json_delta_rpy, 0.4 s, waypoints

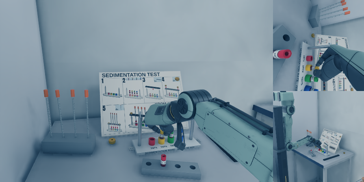R 567 -43 66, 43 -50 -75, 81 59 7, 3, tips 21 39 148, 22 68 150, 8 54 76, -13 52 67. Base. Camera 57 292 394, 88 -39 -27, -40 -92 2

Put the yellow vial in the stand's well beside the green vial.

{"arm": {"position": {"x": 0.2, "y": 0.0, "z": -4.8}, "grip": 0.00, "thumb": {"thumb_x": 0.9, "thumb_y": 7.9, "thumb_z": -2.0}, "index": {"index_x": 1.3, "index_y": -8.2, "index_z": -2.7}, "middle": {"middle_x": 0.0, "middle_y": 0.0, "middle_z": 0.7}, "ring": {"ring_x": 0.0, "ring_y": 0.0, "ring_z": -0.1}}, "base": {"forward": -0.1, "left": 0.0, "turn_left": 0.0}}
